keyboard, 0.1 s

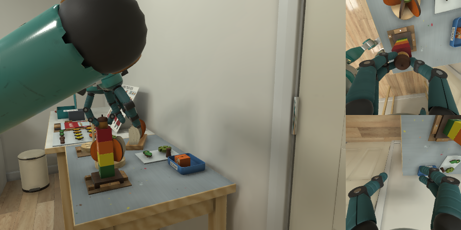R -108 115 596, 36 91 20, -46 -1 89, 69, tips 0 -44 145, 12 43 146, -12 43 147. L -223 153 763, 0 100 0, 98 0 18, 21, tips 0 19 144, 12 -20 146, -12 -19 145. Base. Camera 361, 0 18 98, 100 2 0

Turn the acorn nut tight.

L> s1 e13 x15
